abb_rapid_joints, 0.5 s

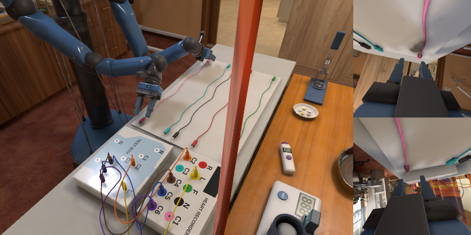R joints -42 46 58 -55 -103 -95, 633 48 57, 48 -65 -59, 82 57 4, 43. L joints 30 15 110 -51 -101 -122, 392 589 49, -21 76 -61, -95 -31 -5, 43. Torso joints 532. Base. Camera 1334 -222 677, -64 40 -66, 54 84 -1
T_ROB_R: MoveAbsJ [-42.4,46.1,57.5,-55.0,-102.6,-95.1], vmax, fine, tool0;
T_ROB_R: g_MoveTo 42.5;
T_ROB_L: MoveAbsJ [29.6,15.1,109.7,-51.4,-100.9,-121.8], vmax, fine, tool0;
T_ROB_L: g_MoveTo 42.5;
Set_torso [532.1];
Set_base [0.0,0.0,0.0];

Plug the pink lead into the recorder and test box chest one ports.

T_ROB_R: MoveAbsJ [-43.8,44.5,58.5,-56.7,-102.6,-96.9], vmax, fine, tool0;
T_ROB_L: MoveAbsJ [30.7,14.0,110.1,-54.5,-100.9,-124.2], vmax, fine, tool0;
Set_base [-0.1,-0.1,0.0];
